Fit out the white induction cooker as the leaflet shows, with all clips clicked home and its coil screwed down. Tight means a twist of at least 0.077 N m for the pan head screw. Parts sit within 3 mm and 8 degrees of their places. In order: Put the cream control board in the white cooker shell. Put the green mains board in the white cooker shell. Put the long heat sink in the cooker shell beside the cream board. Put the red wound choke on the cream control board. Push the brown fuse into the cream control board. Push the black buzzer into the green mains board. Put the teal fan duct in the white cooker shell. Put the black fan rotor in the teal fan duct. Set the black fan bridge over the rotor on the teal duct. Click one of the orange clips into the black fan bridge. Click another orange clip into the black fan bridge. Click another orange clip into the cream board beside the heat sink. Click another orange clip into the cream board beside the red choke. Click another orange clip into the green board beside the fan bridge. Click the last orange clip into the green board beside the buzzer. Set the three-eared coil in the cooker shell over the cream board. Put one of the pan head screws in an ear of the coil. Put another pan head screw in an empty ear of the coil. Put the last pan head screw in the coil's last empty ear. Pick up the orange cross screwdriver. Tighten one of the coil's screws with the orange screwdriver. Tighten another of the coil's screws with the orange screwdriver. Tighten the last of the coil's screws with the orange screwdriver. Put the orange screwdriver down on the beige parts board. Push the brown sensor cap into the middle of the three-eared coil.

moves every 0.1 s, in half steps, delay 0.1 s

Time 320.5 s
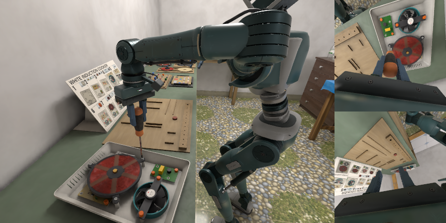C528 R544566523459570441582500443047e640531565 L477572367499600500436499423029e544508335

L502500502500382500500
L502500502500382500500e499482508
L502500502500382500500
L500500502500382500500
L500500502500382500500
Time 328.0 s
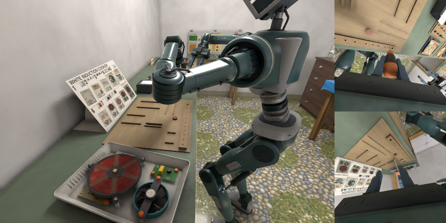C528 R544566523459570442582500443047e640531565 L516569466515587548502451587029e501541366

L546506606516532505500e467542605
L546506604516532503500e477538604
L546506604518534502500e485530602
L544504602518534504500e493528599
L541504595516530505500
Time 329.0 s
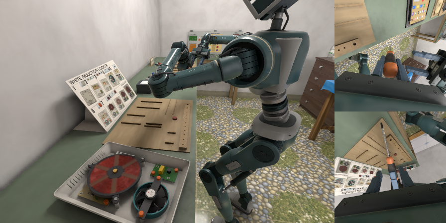C528 R544566523459570441582500443047e640531565 L535572509536575555542434563029e494556411

hold
hold
R493516487
R484532473
R477542464
R477542464
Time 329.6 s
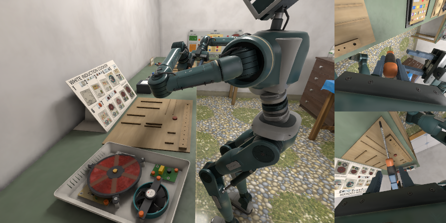C528 R541571519459570441582500443047e639532564 L534572508536575555542434563029e494556411

R479538466
R481534472
R488520483500500500500e484498497
Re494494499
hold
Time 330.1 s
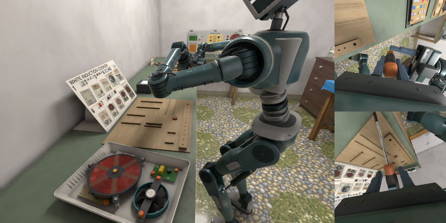C528 R537579512460570441582500443047e632535563 L534572508536575555542434563029e494556411

R500500500500500500469
R500500500
hold
hold
hold
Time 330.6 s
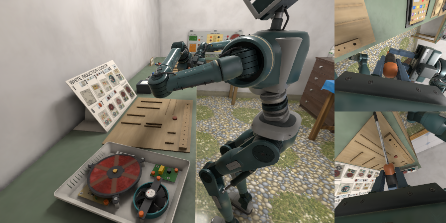C528 R537579512460570441582500443029e632535563 L534572508536575555542434563029e494556411

hold
hold
hold
L500500500500500502519
hold
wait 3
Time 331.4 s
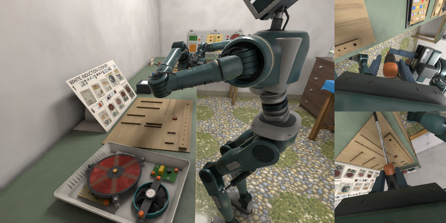C528 R537579512460570441582500443028e632535563 L534572508535576555542435563048e494556411

hold
L493490493
L486470479
L477454464
L469444451
L465452443496494498500
L467474443492484497500
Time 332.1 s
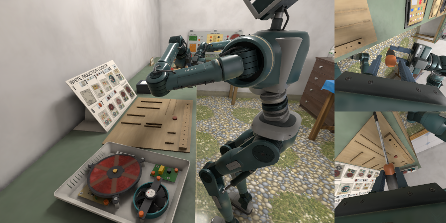C528 R537579512460570441582500443028e632535563 L530563502535576555542434563048e492552405

L469498443486476497500
L471518442482470498500
R496504496504498498500 L471528442482466498500
R485512491512494495500 L470534440482466498500
R472524480519490492500 L470534438482466496500
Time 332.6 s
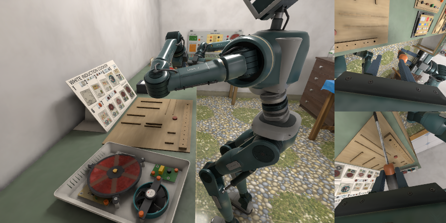C528 R537579512460571442583500444028e631535563 L522563486525581553525442578048e493547390

R463532473525486490500 L470534438482466496500
R457538470531484489500 L470536438480466498500
R455538470533484489500 L472534438480466498500
R455538470533484487500 L472534436482466498500
R453538470533484487500 L472534436482466498500
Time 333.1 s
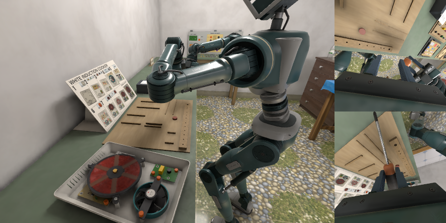C528 R527587506474586456589504455028e611530556 L514572470512589543497457590048e496545376

R453538470533482487500 L472534438482466496500
R455538472533482489500 L474534438480466496500
R455536472533484489500 L474534436480466498500
R453536472533484489500 L474534436482466498500
R457536474531484489500 L472534436482466498500
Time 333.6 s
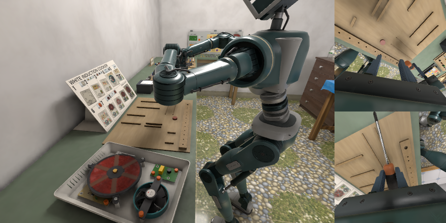C528 R515597498491598482596503471028e587528537 L507581453503595530466473590048e502541363

R464538479529484489500 L472534436482466498500
R475544486521488492500 L474532436480466498500
R483554490 L476532436480466496500
R491558495502500500500 L476532440482468496500
R496554498 L476532440482468498500
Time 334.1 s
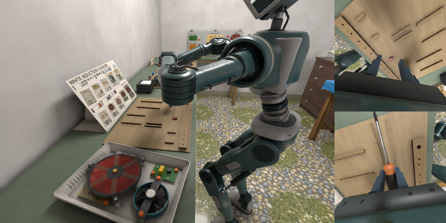C528 R506609493500600502598500483028e574534517 L500590436499599513439489578048e508537355

R500538498 L479526448484472499500
L484520459488478499500
L490512475492486499500
hold
R500500500
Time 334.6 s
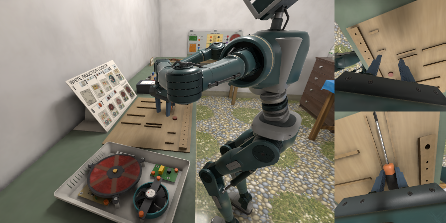C528 R506617493500600502598500482028e574539515 L495596424499600500423499563048e511535351

hold
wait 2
R500510500
R500520500
R500524500
R500518500
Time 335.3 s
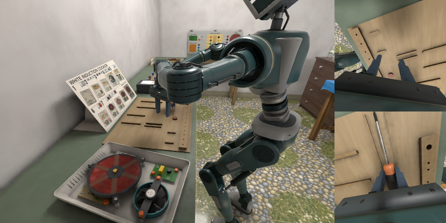C528 R506619493500600502598500482028e574541514 L495596424499600500422500563048e511535351

R500510500
hold
hold
R500502500500500500514
hold
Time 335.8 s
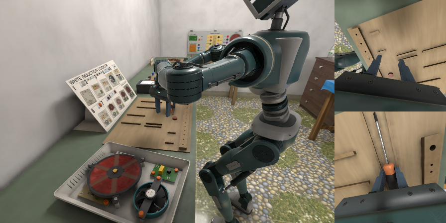C528 R506621493500600502598500482028e574542513 L495596424499600500422499563048e511535351

hold
hold
hold
hold
R500490500
R500472500
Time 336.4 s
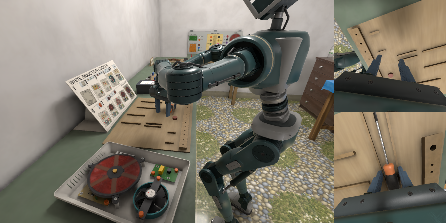C528 R506621493500600502598500482042e574542513 L495596424499600500422499563048e511535351

R500452500
R500436500
R504424504
R513410509
R532416523e526432548
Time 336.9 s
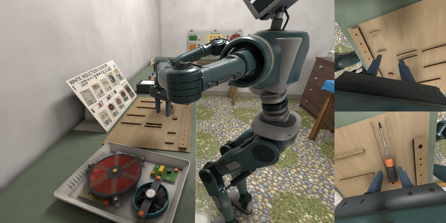C528 R507606493500600502598500482042e575534517 L495596424499600500422500563048e511535351

R558438541
R579462555 L505502512500500500504
R588474560 L513508531
R588480562 L525518554
R588482562 L535524575
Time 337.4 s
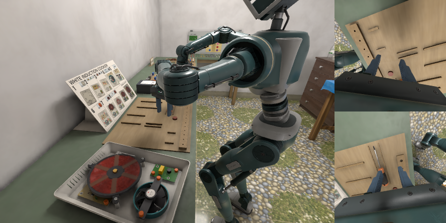C528 R524592505499600502598501482042e587519535 L497598428499600500422499563052e509537353

R588482562 L540528589e451554583
R590482564 L543530596
R590482564e591476552 L543534592
R588484562 L540540583
R586482560 L527546558
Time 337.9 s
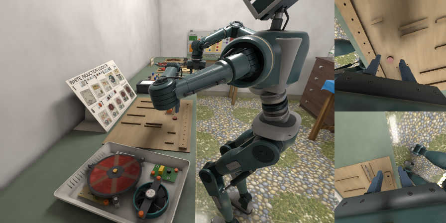C528 R548587521499600502598501482042e610512552 L507606451499600499423500563052e498551375

R588482562 L513548529
R590482562 L503538506
R588480562e608498520 L500518498
R586480562e608500512
R586480562e609508506
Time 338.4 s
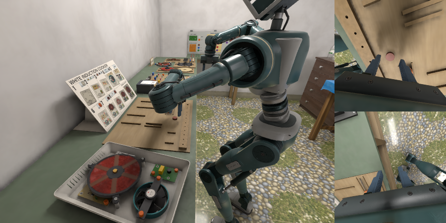C528 R571582537500600501598501482042e638511561 L510615457499600500423500563052e497558384

R586482560e606516500
R584482559e604518492
R571484550
R554488537
R532492523
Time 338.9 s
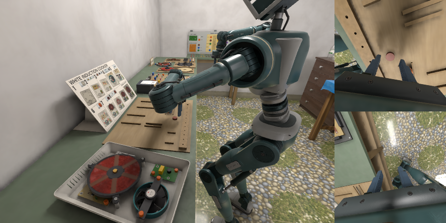C528 R592577552500600501598500482042e665515560 L510615457499600500423500563052e497558384

R515498511
R502500504502500500500
hold
hold
L500516502502500500492
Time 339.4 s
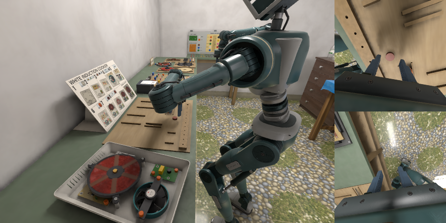C528 R595577554500600502598500482042e670517559 L510615457499600500423500563052e497558384

L502532502
L502538500
L500530500
L500518500
hold
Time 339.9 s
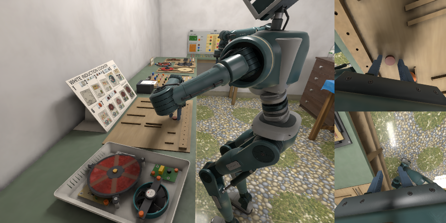C528 R595577554500600502598500482042e670517559 L510622457499600500423499563044e498561383

hold
L500500500500500500478
hold
hold
hold
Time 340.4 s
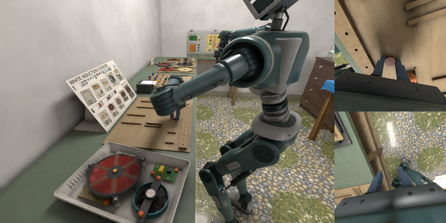C528 R595577554500600502598500482042e670517559 L510622457499600501423499563027e498561383

hold
hold
L500500500500500500493
L500500500500500500504
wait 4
L500482500
L500462500
L500438500
L497424492
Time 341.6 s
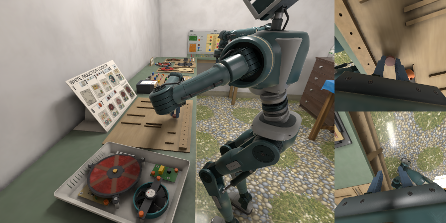C528 R595577554500600502598500482042e670517559 L510617457499600501423499563027e497560383

L481430464
L464450433500504500500
L454474412500506500500
L451492402
L449500402498504500500
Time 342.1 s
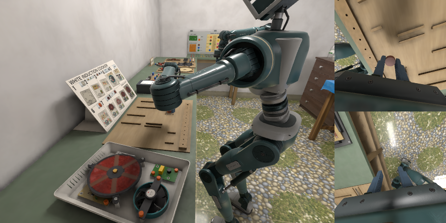C528 R595577554500600502598500482042e670517559 L502603442499600501424499565027e500549370

L449500402498506500500
L449500402500506500500
L447500400500504500500
L449500400500504500500
L449500400500504500500
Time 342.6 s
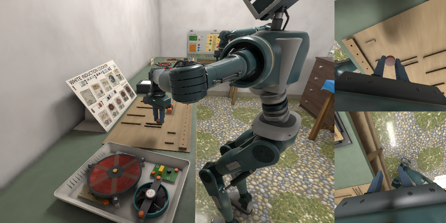C528 R595577554500600502598500482042e670517559 L489603416499600501427499568027e513533349

L449500400498506500500
L449500402498506500500e538474474
L449500400500506500500
L449500402
L449500400500504500500
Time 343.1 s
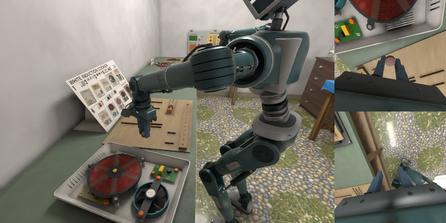C528 R595577554500600502598500482042e670517559 L475603390499600501430499572027e524523340

L449500402500506500500
L449500402500506500500
L451500402498506500500
L451500404498506502500
L454502412
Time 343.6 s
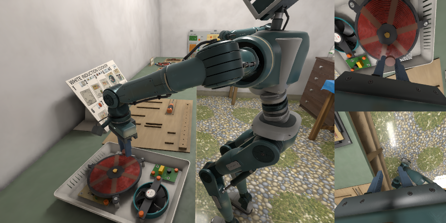C528 R595577554500600502598500482042e670517559 L462603363499600501433499575027e527521339

L468516441500504500500
L483526469
R500500500 L493520489
hold
hold
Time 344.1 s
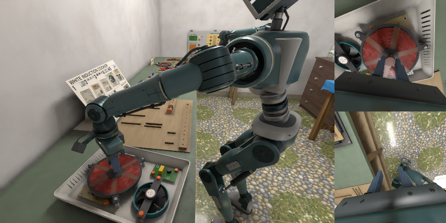C528 R595577554500600502598500482042e670517559 L456607352499600501435499576027e524523341

hold
L500510500
L500518500
L500522500500498500500
L500518500
L500510500
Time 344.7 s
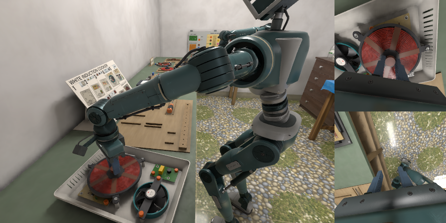C528 R595577554500600502598500482042e670517559 L456609352499600501435499576027e523524341

hold
hold
L500502500500500500510
L500502500500500500505
hold
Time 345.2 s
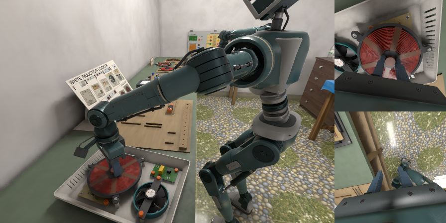C528 R595577554500600502598500482042e670517559 L456611352499600501434499575032e523524341

hold
L500496500
L500486500
L500476500e509500493
L500482502
L500494502
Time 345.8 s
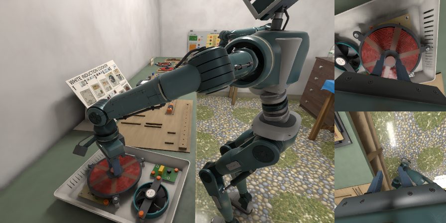C528 R595577554500600502598500482042e670517559 L456608352499600501434499575032e524524341

hold
L500500500500500500475
hold
hold
hold
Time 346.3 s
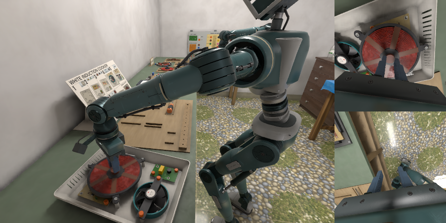C528 R595577554500600502598500482042e670517559 L456607352499600501434499575017e524524340

hold
hold
L500502500
L500510500
L500520500
L500524500
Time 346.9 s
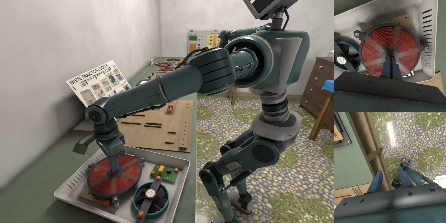C528 R595577554500600502598500482042e670517559 L456608352499600501434499575003e524524340

L500528500
L500530500
hold
hold
L500510500
L500486500500502498540
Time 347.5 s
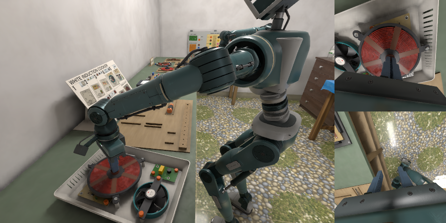C528 R596577554500600501598500482042e670517559 L456609352498600501434498575003e523525341

L500456500500502500540
L504428500500500502540
L522414496500500500540
L543412492500500500540
L567422488500500500540e572456473
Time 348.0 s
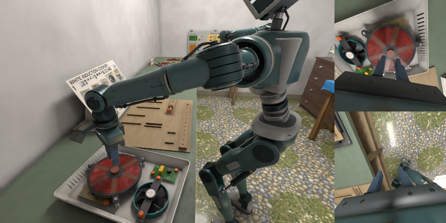C528 R595577554500600502598500482042e670517559 L457596352499600501435499576031e528520338

L581440489500500500540e580462475
L571460489
L552472493
L526486498
L508496499
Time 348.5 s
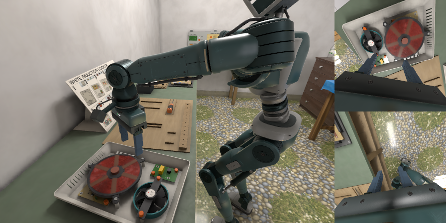C528 R595577554500600502598500482042e670517559 L475582349498600500435498576076e546511333

hold
hold
hold
hold
hold
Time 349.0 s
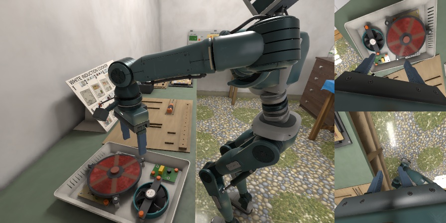C528 R595577554500600502598500482042e670517559 L476581349498600501435498576080e547511333

hold
hold
hold
hold
hold
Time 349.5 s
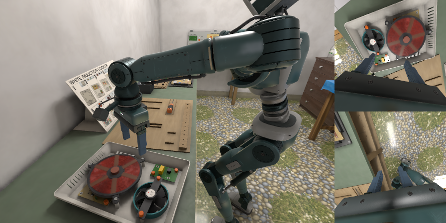C528 R595577554500600502598500482042e670517559 L476581349499600501435499576080e547511333

done
